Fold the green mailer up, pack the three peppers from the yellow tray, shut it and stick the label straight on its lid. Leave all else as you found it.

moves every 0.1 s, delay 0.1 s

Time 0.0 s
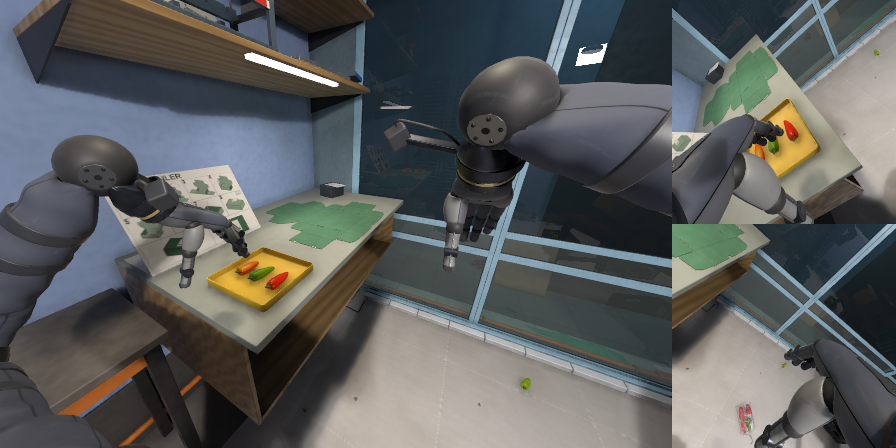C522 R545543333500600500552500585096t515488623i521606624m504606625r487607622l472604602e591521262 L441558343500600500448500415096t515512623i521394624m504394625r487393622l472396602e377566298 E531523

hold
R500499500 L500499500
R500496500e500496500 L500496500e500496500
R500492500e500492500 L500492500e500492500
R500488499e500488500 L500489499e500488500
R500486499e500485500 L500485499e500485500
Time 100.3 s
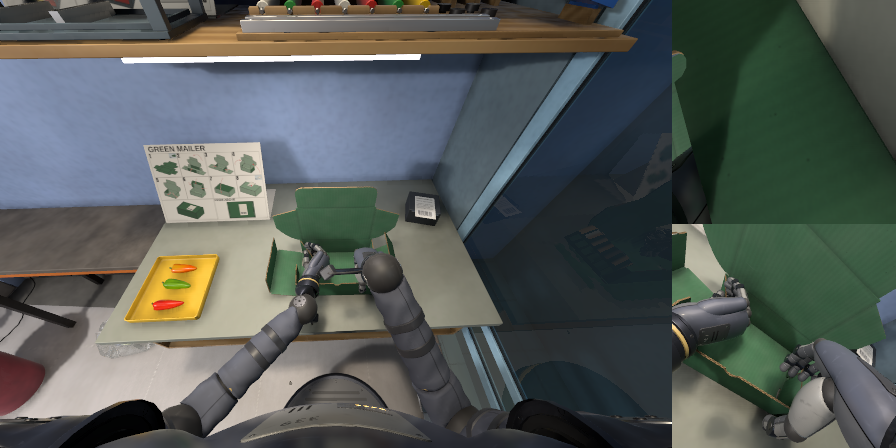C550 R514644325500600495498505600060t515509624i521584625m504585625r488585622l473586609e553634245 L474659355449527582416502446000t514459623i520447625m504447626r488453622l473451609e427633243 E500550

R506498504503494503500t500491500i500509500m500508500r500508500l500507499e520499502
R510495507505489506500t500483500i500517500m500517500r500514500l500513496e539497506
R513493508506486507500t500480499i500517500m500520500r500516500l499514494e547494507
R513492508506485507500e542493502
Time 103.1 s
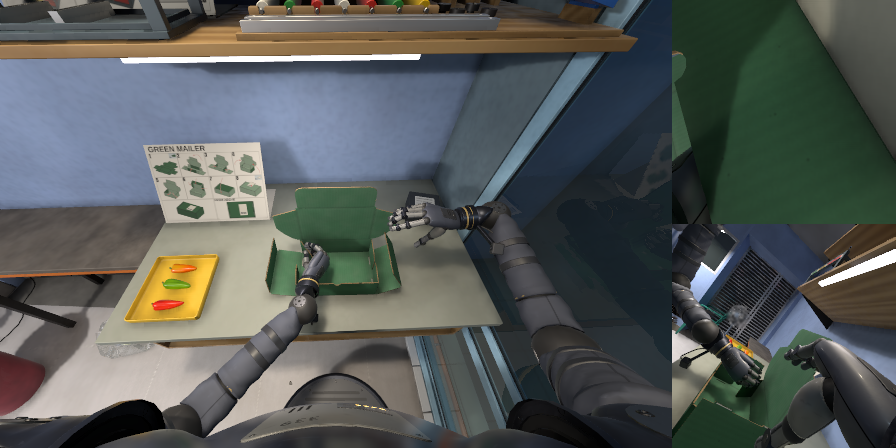C550 R546627346431572500428431500096t515488623i521605624m504606625r487607622l472604602e598612273 L474659355449527582415502447000t514459623i520447625m504447626r488453622l473451609e427633243 E500550

R499544503500499500500
R498544504
R491542503
R485536502
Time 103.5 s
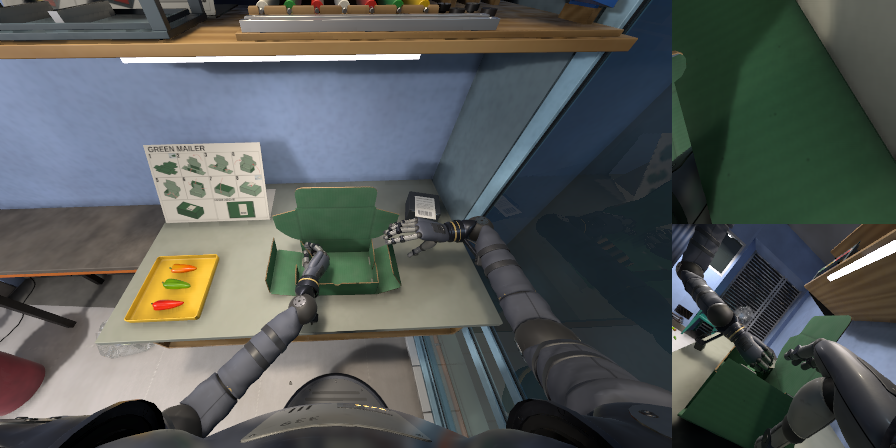C550 R545645347430572499428430499096t515488623i521605624m504606625r487607622l472604602e592615276 L474659355449527582415502447000t514459623i520447625m504447626r488453622l473451609e427633243 E500550

R489522501
R496508501
hold
hold
hold
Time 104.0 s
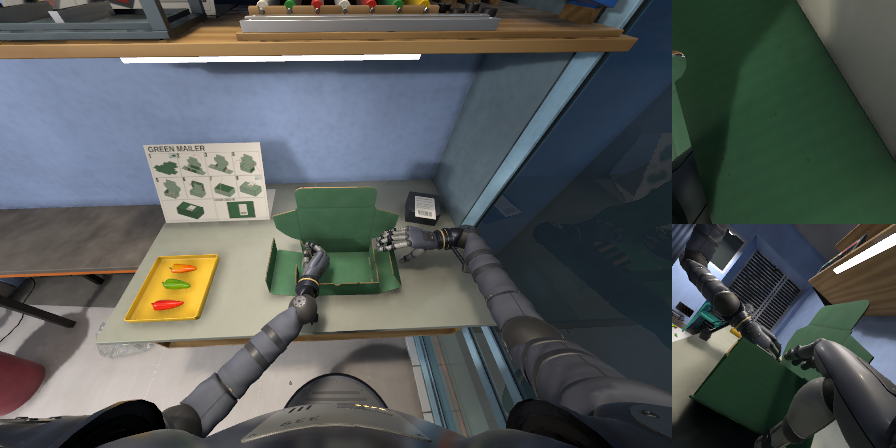C550 R542651347431572500428431499096t515488623i521605624m504606625r487607622l472604602e589616276 L474659355449527582416502447000t514459623i520447625m504447626r488453622l473451609e427633243 E500550

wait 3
R500501501
R497504501
R493507501
R492507502
R493503502500500501500
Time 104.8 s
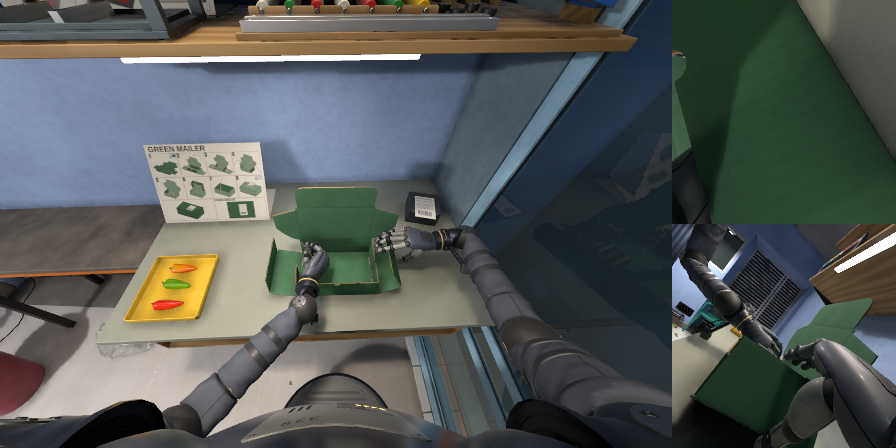C550 R540652347431572499428431499096t515488623i521605624m504606625r487607622l472604602e588617277 L474659355449527582416502447000t514459623i520447625m504447626r488453622l473451609e427633243 E500550

R492495501500500504500
R490488501499500507500
R489485501499500509500
R490486501500500509500t501504502i500498501m500497500r500497500l500498501
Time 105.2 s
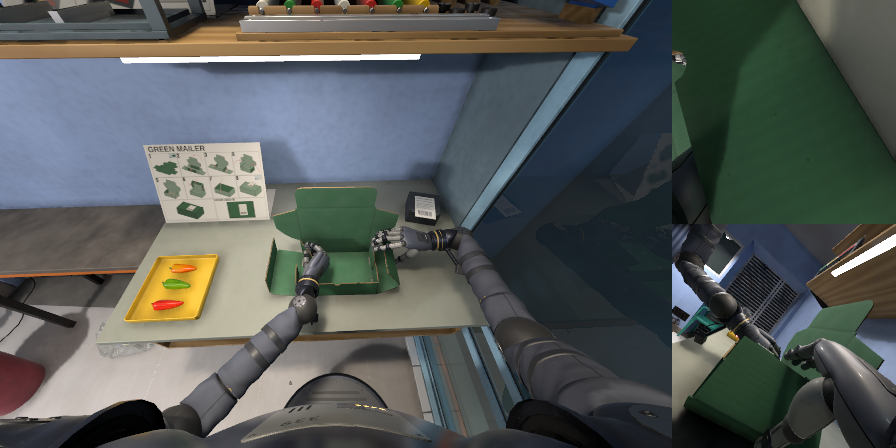C550 R536649347426567499433426499096t515487622i521605624m504606625r487607622l472604602e585618276 L474659355449527582416502447000t514459623i520447625m504447626r488453622l473451609e427633243 E500550

R491489501500500508500t501505502
R491492501500500506500t500507502i500497501m500496500r500497500l500498501
R490496501t500504502i500495501m500495500r500496500l499498501
R490498501t500511502m500499500r500495500l499498501
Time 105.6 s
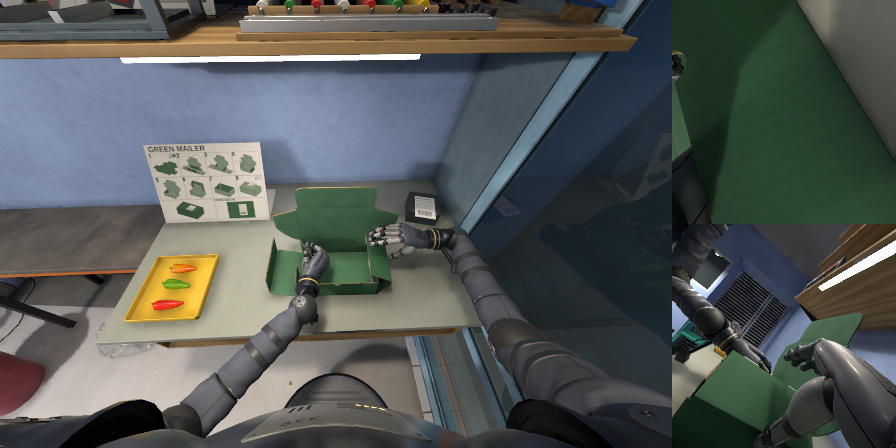C550 R531644347419559499441419499096t515491624i521603625m504602625r488603622l473600605e583619276 L474659355449527582415502447000t514459623i520447625m504447626r488453622l473451609e427633243 E500550

R491501501t500510502
R492503501t500510502i500499501m500501500r500497500
R494505501
R495506501
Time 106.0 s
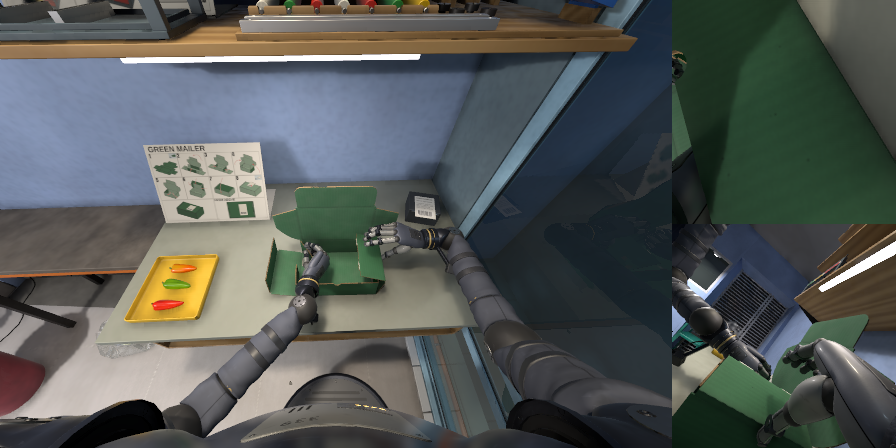C550 R528644347419559499441419499088t515497625i521599626m504602625r488598622l472596607e581620276 L474659355449527582415502447000t514459623i520447625m504447626r488453622l473451609e427633243 E500550

R497508501
R498508501500499499500
R499509501500499498500m500499500l500501499
R500509502500500498500t500502500i500499500
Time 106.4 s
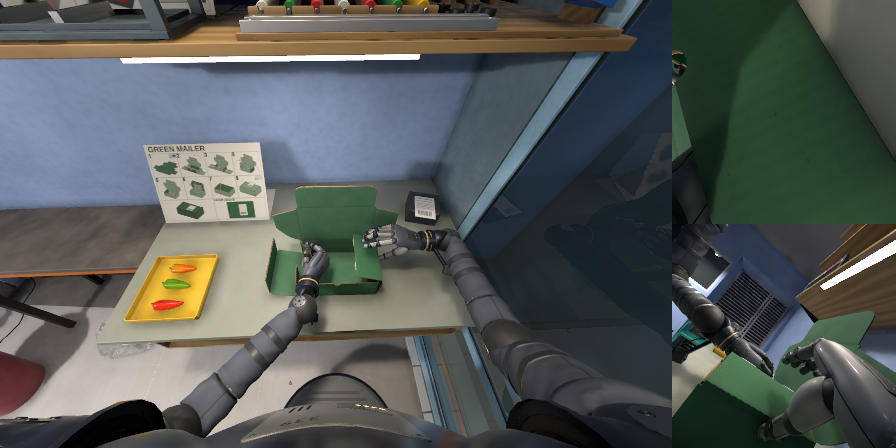C550 R527647347420560499440420498085t515500626i521598627m504602625r488598622l472596607e581620277 L474659355449527582416502447000t513459623i520447625m504447626r488453622l473451609e427633244 E500550

R501507502r500499500
hold
Rt500501500i500499500m500499500r500499500l499503499
Rt500501500r500499500
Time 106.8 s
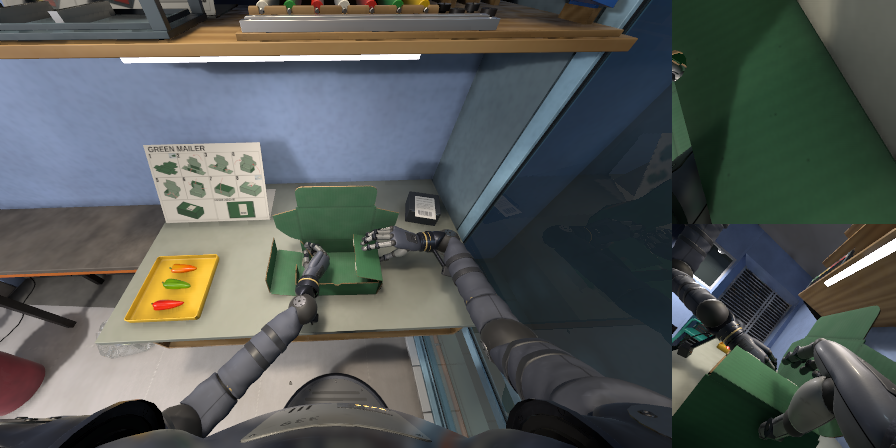C550 R528649347421561499439421499082t515502626i521597627m504601625r488597622l473594607e581620277 L474659355449527582416502446000t513459623i520447625m504447626r488453622l473451609e427633243 E500550

Rl499502499
Rt500501500m500499500r500499500
hold
Rt500502500
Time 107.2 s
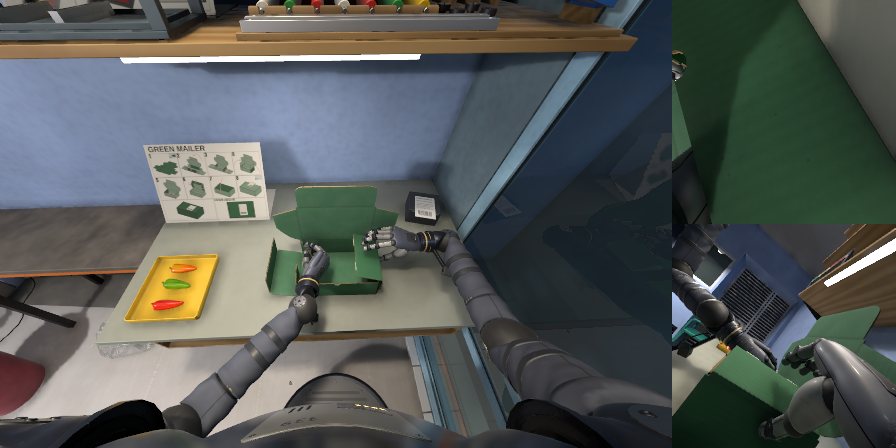C550 R528649347421561499439421499081t515502626i521596627m504600625r488596622l472596606e581620277 L474659355449527582416502446000t513459623i520447625m504447626r488453622l473451609e427633244 E500550

hold
Ri500499500r500499500
Rm500499500
Rl500499501
Rt500502500
hold
Rr500499500
Rt500502500m500499500
hold
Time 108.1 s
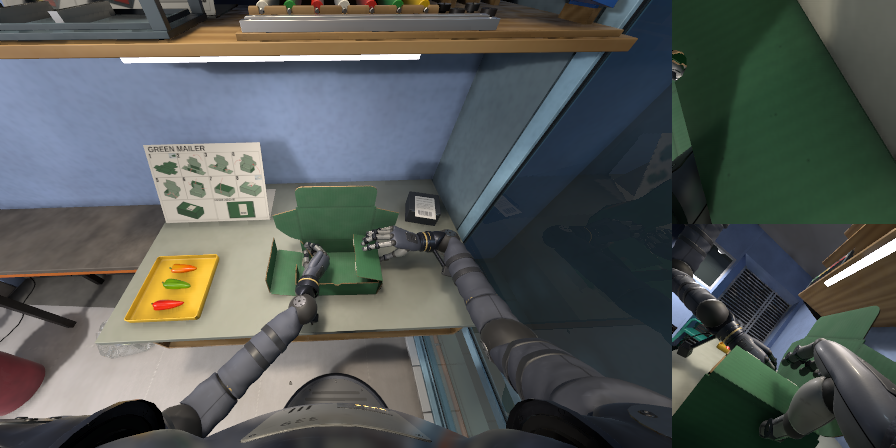C550 R528649347421561499439421499079t515503625i521595627m504598625r488594622l472595607e581620277 L474659355449527582416502446000t513459623i520447625m504447626r488453622l473451609e427633243 E500550

Ri500499499
Rt500502500r500499500
Rt500503500m500499500l500499500
Ri500499500m500498500r500498500
Rt500504500l500499501
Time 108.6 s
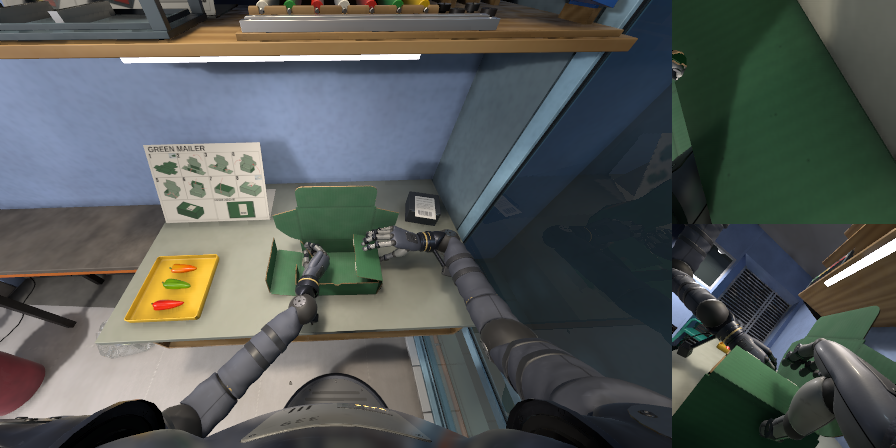C550 R528649347421561499439421499077t515503625i521594626m504597625r488593622l472594607e581620277 L474659355449527582416502446000t513459623i520447625m504447626r488453622l473451609e427633243 E500550

Ri500498500m500498500r500498500l500499501
Rt500504500
Rt500504500i500498500m500498500l500498501
Rt500505500r500498500
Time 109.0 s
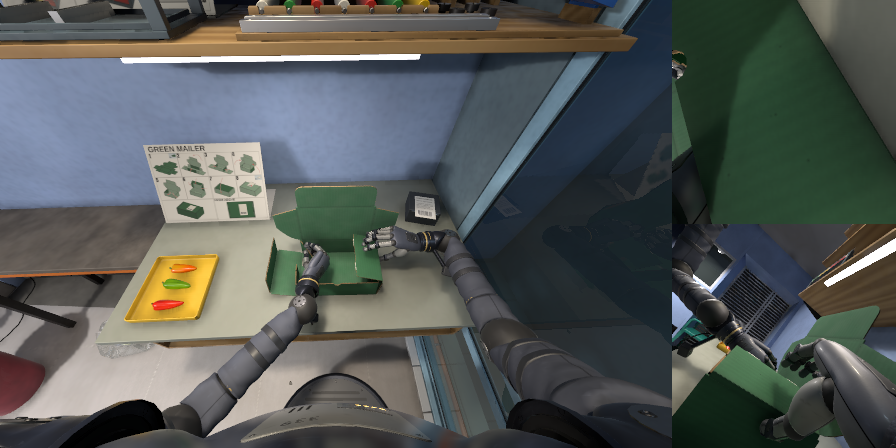C550 R528649347421561499439421499074t515504625i521591626m504595625r488591622l472593608e581620277 L474659355449527582416502446000t513459623i520447625m504447626r488453622l473451609e427633243 E500550

hold
Rt500505500i500499500m500499500l500499500
Rt500505500i500499500m500499500r500499500
Ri500498500m500498500r500499500l500499500
Rt500506500r500499500
Rr500498500l500499501
Rt500506500i500499500m500499500
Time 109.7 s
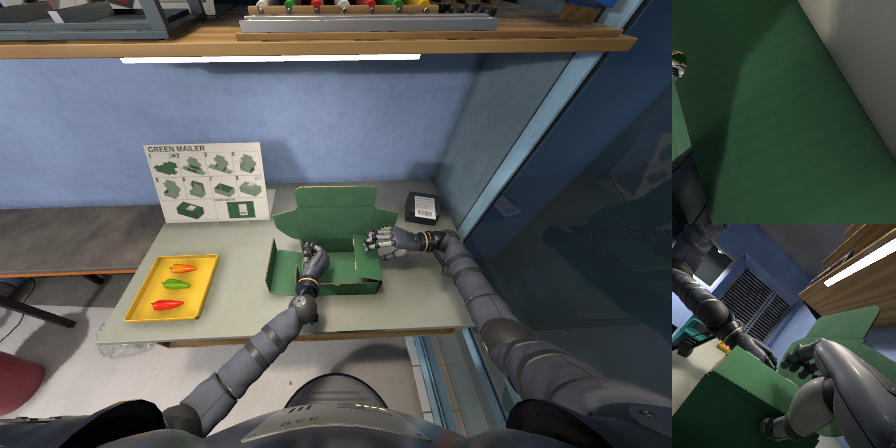C550 R528649347421561499439421499070t515505625i521589626m504592625r488589622l472591608e581620277 L474659355449527582416502446000t513459623i520447625m504447626r488453622l473451609e427633243 E500550

Rt500506500i500499500l500498501
Ri500499500m500499500
Rt500507500i500499500m500499500r500499500
Ri500499500m500499500l500499500
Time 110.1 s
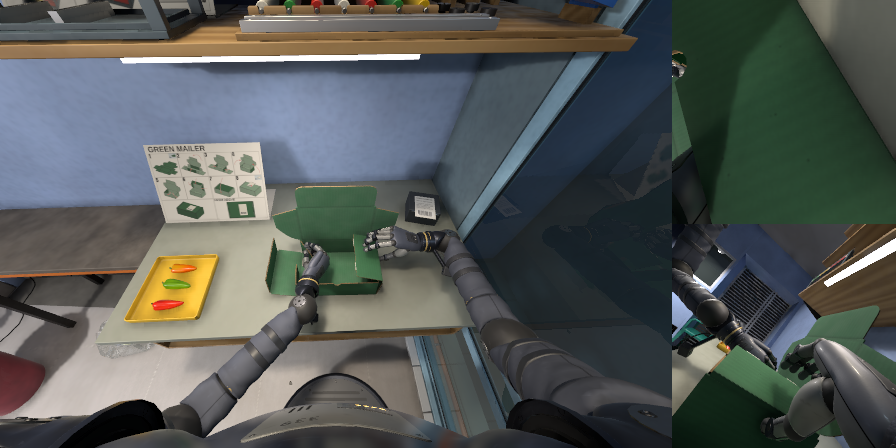C550 R528649347421561499439421499068t515506625i521588626m504591625r488587622l472589609e581620277 L474659355449527582416502447000t513459623i520447625m504447626r488453622l473451609e427633243 E500550

Ri500499500m500499500
Ri500499500m500499500r500499500
Rm500499500
Rt500507500i500499500l500499500
Rm500499500r499499500
hold
Rt500507500i500499500r500499500
Rm500499500
R497499501499500498500
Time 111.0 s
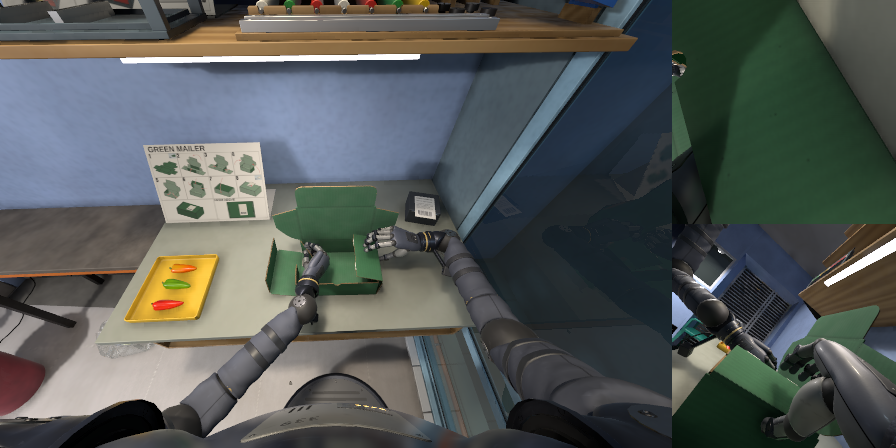C550 R528649347421561499439421499066t515507625i521586626m505589625r487585622l472587609e581620277 L474659355449527582416502447000t513459623i520447625m504447626r488453622l473451609e427633243 E500550

R490494501500500491500t500508500r500499500
R485492501500500484500e512497495
R486495501500500482500i500499500l500499500e514495497 L499510499
R488500501501500482500
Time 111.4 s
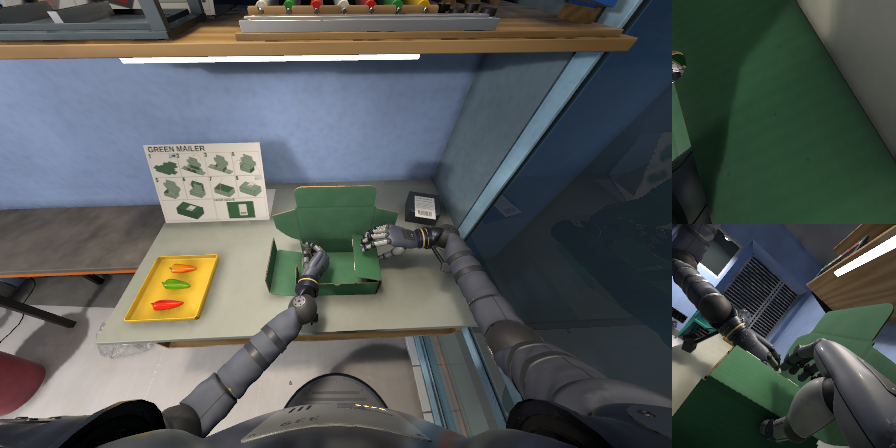C550 R525648347430571499429430499069t515503625i521585626m505589625r488584622l472587609e583619275 L474659355449527582415502447000t514459623i520447625m504447626r488453622l473451609e426633243 E500550

R490503501501500482500
R490503501500500482500
R492503501500500483500
R493503501500500484500
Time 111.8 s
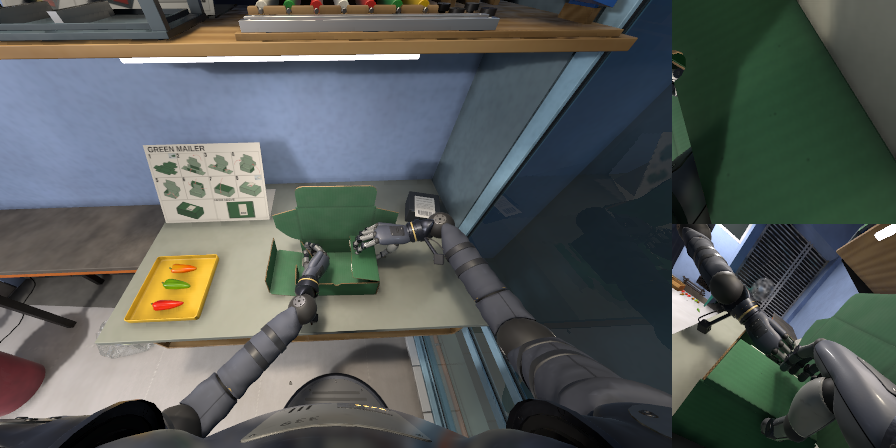C550 R522649347455589500411455499066t515505625i521585626m505589625r488584622l473586609e588616277 L474659355449527582415502447000t513459623i520447625m504447626r488453622l473451609e426633244 E500550

R493505501500500486500
R494507501500500488500
R494510501500500489500t500510500m500499500
R495513501500500489500t501511500i500499500
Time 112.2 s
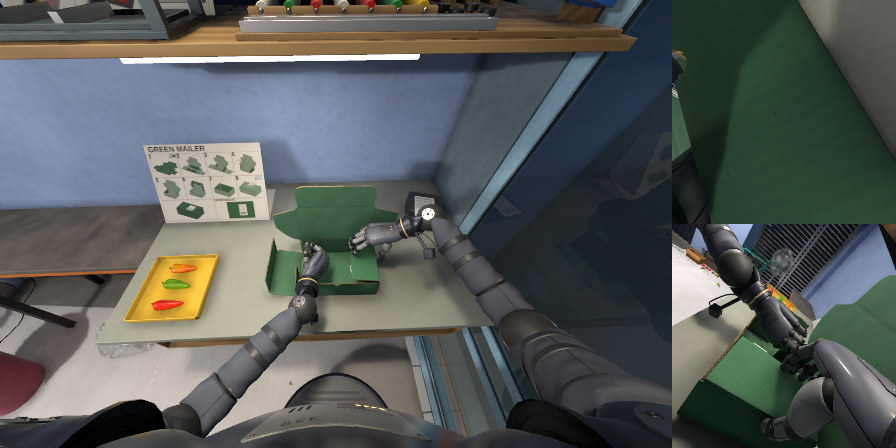C550 R521651347472596500404472499066t515505625i521585626m505589625r488584622l473586609e588615280 L474659355449527582415502447000t513459623i520447625m504447626r488453622l473451609e426633244 E500550

R496516502500500489500t501512500i500498500
R498517502500500491500t501513500m500499500
R501516502500500492500t500513500i500497500m500498500
R503514501500500493500t500515499i500496500m500496500r500498500l500499500
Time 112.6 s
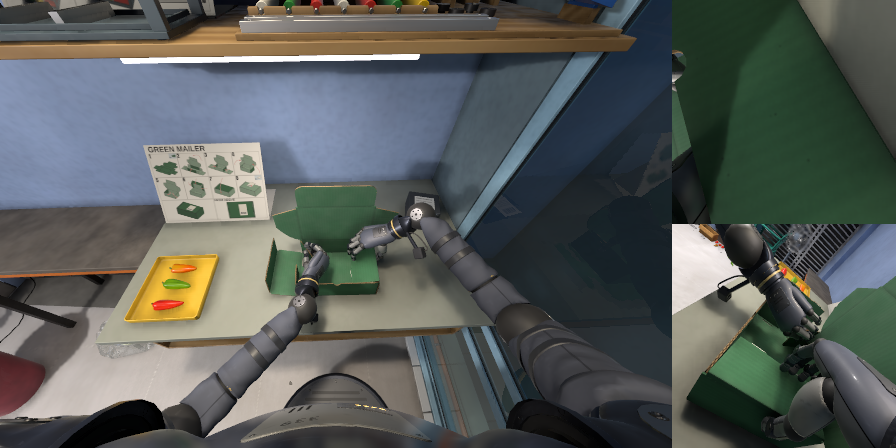C550 R522657348489599501401489499062t515509625i521583626m505588625r488584622l473586609e587613282 L474659355449527582415502447000t513459623i520447625m504447626r488453622l473451609e426633244 E500550

R503513501500500495500t500516498i500494499m500496499r500497500l500498500
R504513502499500495500t501516498i500492499m500495499r500496500l500496500
R505512502499500495500t501517498i500491499m500494500r500495500l500495500
R505510502500500496500t501516497i500490499m500494500r500494500l500495500
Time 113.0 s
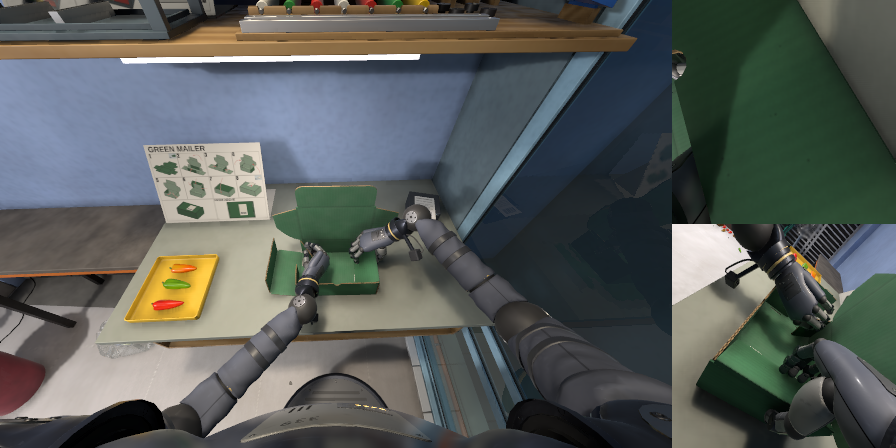C550 R523660348496600501400496499049t515517624i521579625m505583625r488581622l473583609e587613283 L474659355449527582415502447000t513459623i520447625m504447626r488453622l473451609e426633244 E500550

R506509501t501516497i500490499m500494500r500494500l500495500
R506509501t501516496i500490498m500494499r500495500l500495500
R505509502t501515497i500490498m500494499r500495500l500495500
R504508502t501514497i500490498m500494499r500495500l500495500
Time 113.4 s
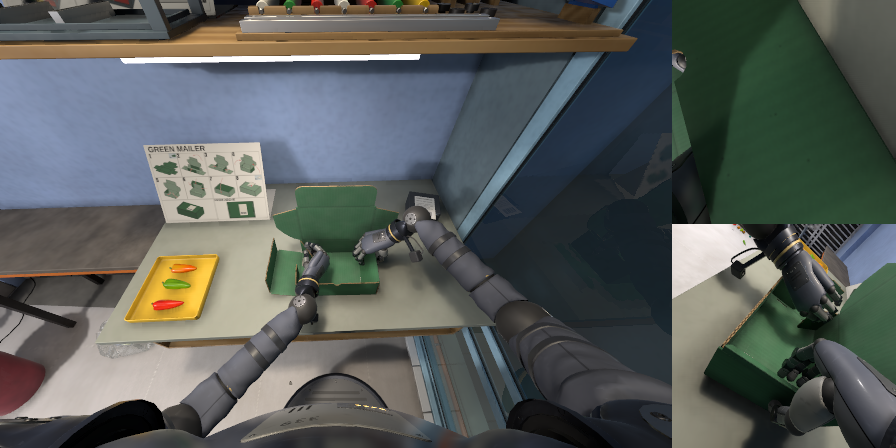C550 R526663348500600501400500499030t516528622i521571625m505575625r488574622l473576609e587613283 L474659355449527582416502447000t513459623i520447625m504447626r488453622l473451609e427633244 E500550

R503507501t500513497i499489498
R503507501501500500500t500514496i499487497m500495499r500497500l500497500
R503507500508501501500t501515496i499486497m500495499r500497500l500497500
R504506499514502503500t501516495i500485496m500495499
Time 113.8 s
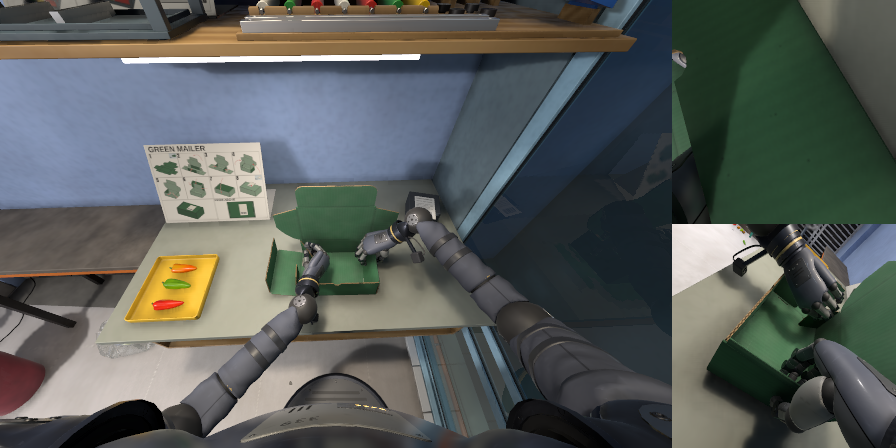C550 R527664349499600503400499499022t516533622i521569624m505570624r488569622l473571609e589614281 L474659355449527582416502446000t513459623i520447625m504447626r488453622l473451609e427633244 E500550

R504506498517503503500t501517495i500485496m500495499r500497500l500498500
R504506498517503504500t501518494i499483495m500494498r500495498l500498500
R504506498518503505500t502519494i499482495m500493498r500495498
R503506498518502506500t503520493i499481495m500493498r500495498l500498500
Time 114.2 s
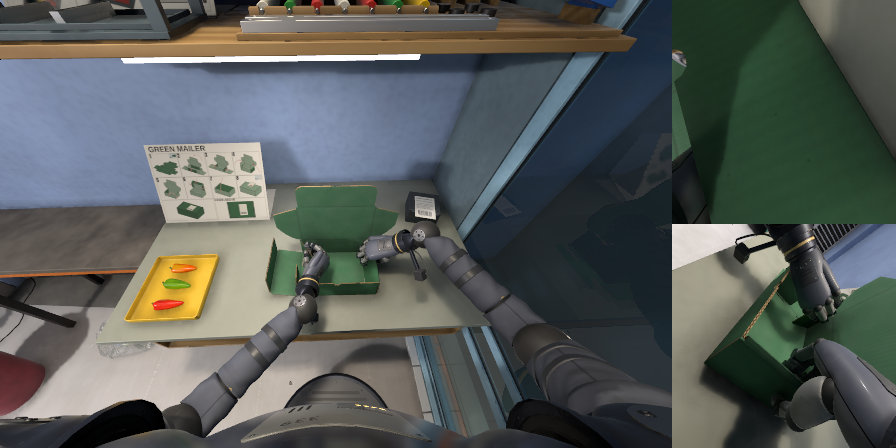C550 R528664348494596528400493502019t515534622i521568625m505568624r487567621l473568609e595617268 L474659355449527582416502446000t513459623i520447625m504447626r488453622l473451609e427633244 E500550

R503506499518502506500t504521492i499480494m500492498r500497499
R503506499517502506500t504523491i499479493m500492498l500498500
R503506499516503507500t504524491
R503506500515503507500t505525490i499478493m500491497r501497499l500498500
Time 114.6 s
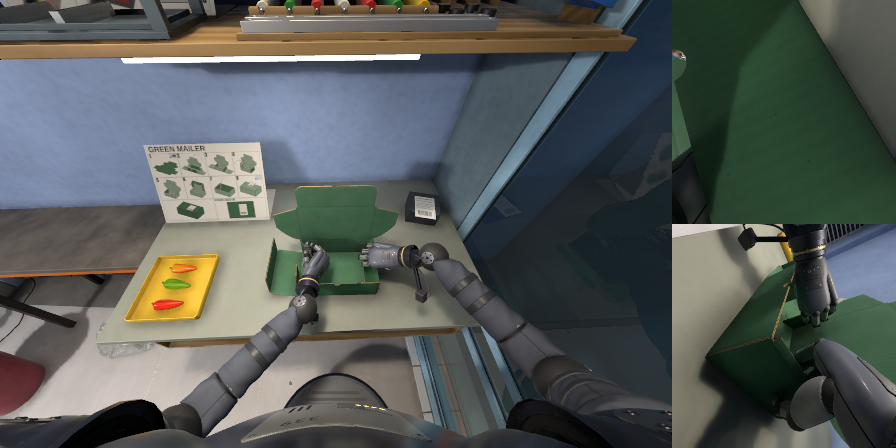C550 R528664348487585551401484502017t514535622i522567625m504567624r487566621l473566609e598620256 L474659355449527582416502446000t513459623i520447625m504447626r488453622l473451609e427633244 E500550

R502505500514503507500t506526489i498478492
R502505500512503506500t506527488i498477492m500490496
R502505501507502503500
Rt507527488r500496499l500497499
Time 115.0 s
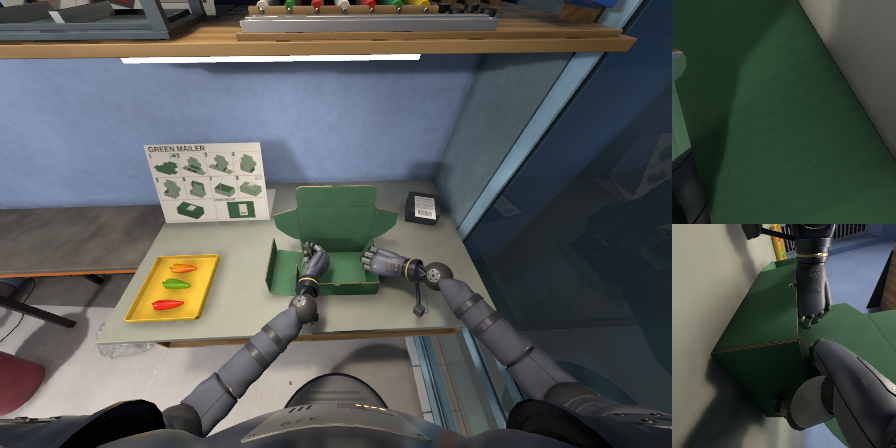C550 R528665347482572566403474502015t513536622i523565625m504566624r488566621l472565610e597621249 L474659355449527582416502446000t513459623i520447625m504447626r488453622l473451609e427633244 E500550

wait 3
Rt508527489i497479492l501498500
hold
hold
Rt509526488
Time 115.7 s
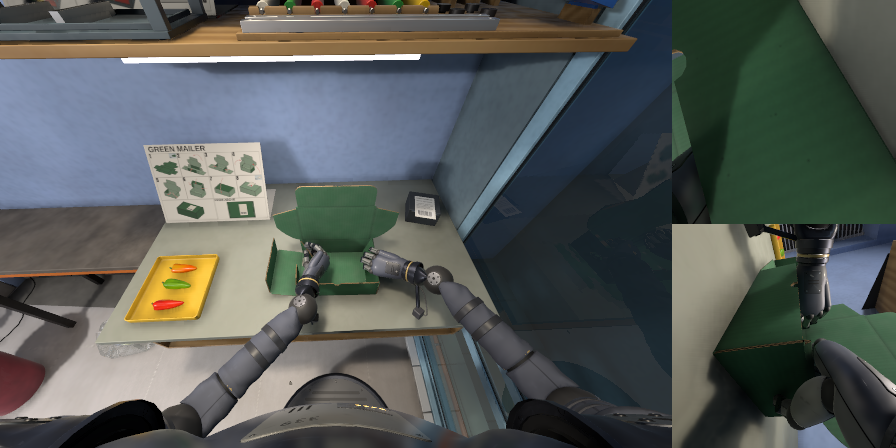C550 R528665347482572567403475502015t513536622i521565625m504566624r488566621l472565609e597621249 L474659355449527582416502446000t513459623i520447625m504447626r488453622l473451609e427633244 E500550

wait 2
R502506503 L498509500500500500500
R502508503 L497507500497501499500
R502510503t510525489m500490495 L496505501495502498500
R502512503 L497504502493503497500
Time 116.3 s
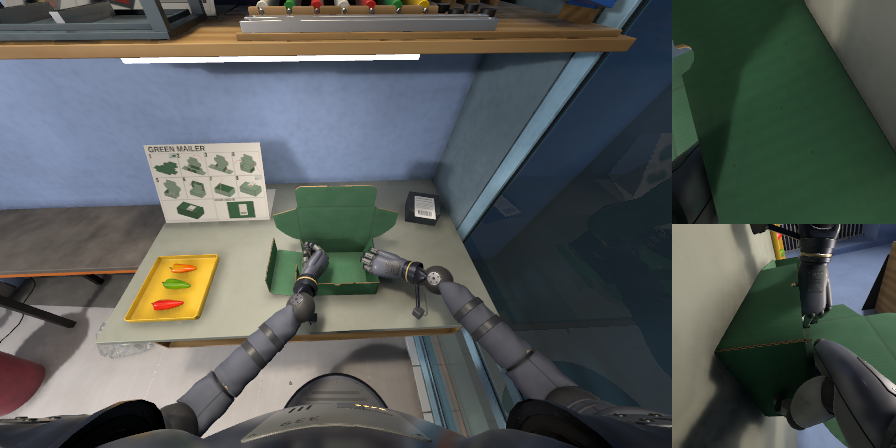C550 R528665348482572567403475501014t513537622i521565625m504566624r488566621l472565610e597621249 L474659355451531581415502448000t513459623i520447625m504447626r488453622l473451609e425633244 E500550

R502513503 L497503502492503497500
R502514503t506528487i499483494m500493498 L497502503492503497500
hold
R501513503
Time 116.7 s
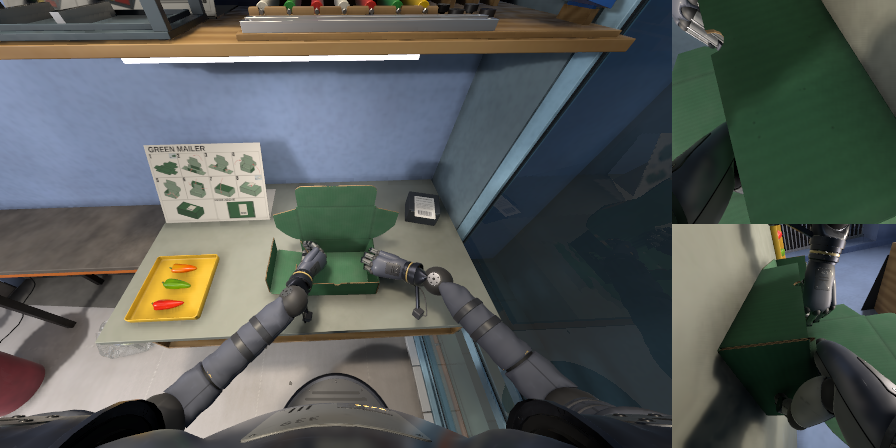C550 R529666348482571568403474501010t511539621i521563624m504565624r488566621l472567610e597622249 L473659355457542580412501452000t514459623i520447625m504447626r488453622l473451609e419631248 E500550

hold
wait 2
R501514503t507519492i499489496m501496498r500497499l501497499
R500516503t506514495i499492497m501497499r500498500
R500517503499500500500t506511497i500494498m501498500
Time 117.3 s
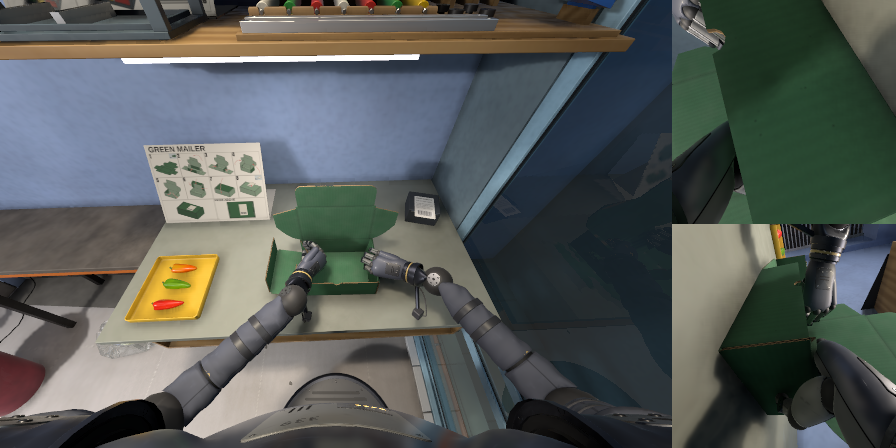C550 R529666348482571568403474502009t511539621i521562624m504565624r487566621l472567610e596622249 L473659355457541580412501452000t514459623i520447625m504447626r488453622l473451609e418631249 E500550

R501519503t506508498i500495499m500499500r500499500l501498500 Lt505468482
R501519503t506507499i500496499r500498500
Rt506506499
R501519502t506506499i500497499m500499500
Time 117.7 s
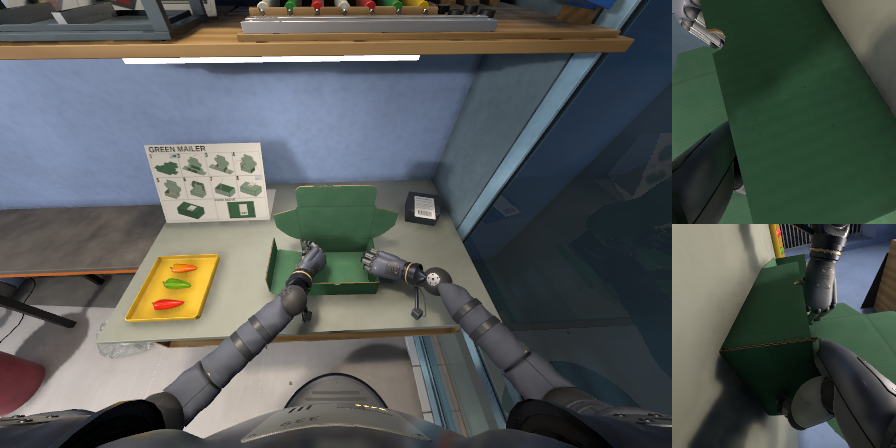C550 R529666348482572567404474503012t511537622i521562624m504565624r487566622l472568609e596622250 L473659355457541580412501452000t514459623i520447625m504447626r488453622l473451609e418631249 E500550

Rt505505499i500498500m500501500
hold
R502518502t505505499
R502518502
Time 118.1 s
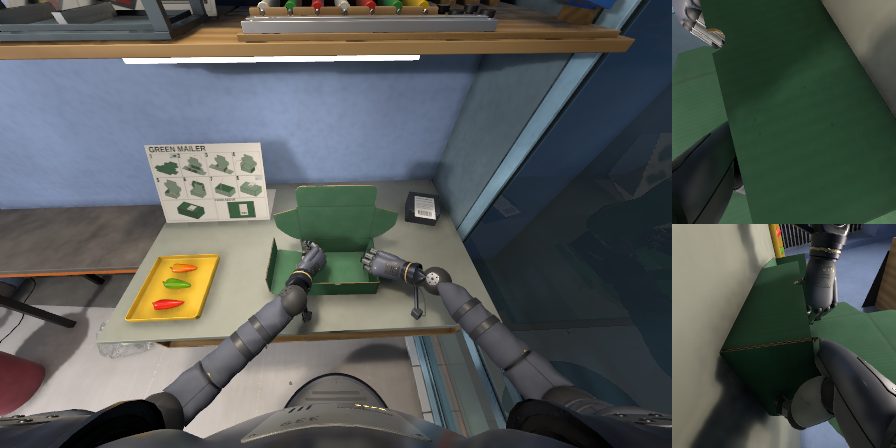C550 R528667348482572567404474503013t511536622i521562624m504565624r487566622l472567609e596622250 L473659355457541580412501452000t514459623i520447625m504447626r488453622l473451609e418631249 E500550

Ri500499499
R502518502t505504499
hold
hold
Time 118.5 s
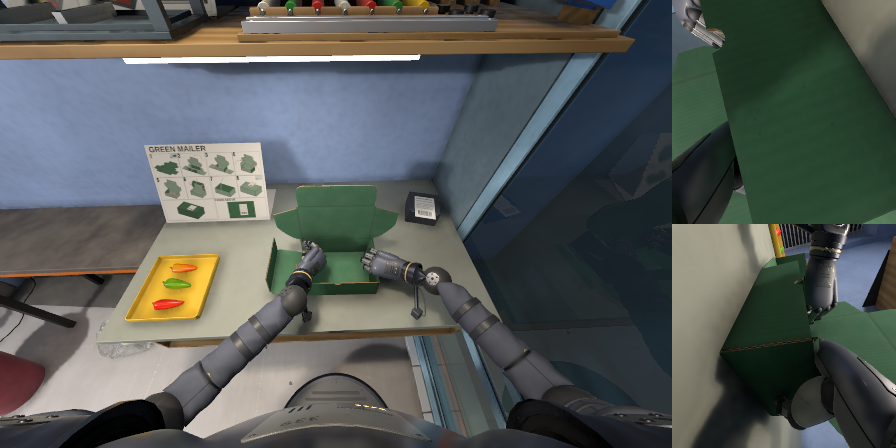C550 R528667348482573566404474503013t511536622i521562624m504566624r487566622l472567609e596622250 L473659355457541580412501452000t514459623i520447625m504447626r488453622l473451609e418631249 E500550

Rt505506499i500498500m500499500
hold
Ri500499500
R502518502502499499500
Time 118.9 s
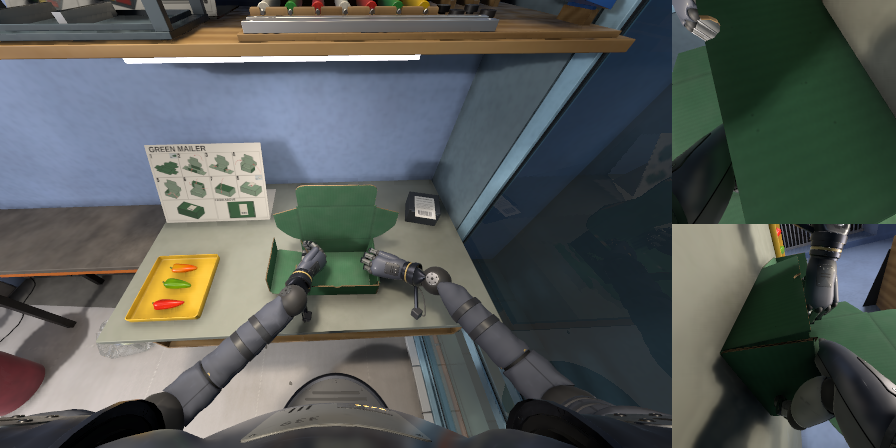C550 R528667348483573566404474503012t511535622i521560624m504565624r487565622l472567609e596622250 L473659355457541580412501452000t514459623i520447625m504447626r488453622l473451609e418631249 E500550

R502518502502499498500t503504499l500499500
R502519502502498497500t501501500l500499500
R502519502502498497500t500499500i500501500m500501500r500501500l500501500
R502519502t500498500i500502500r500502500l500502500
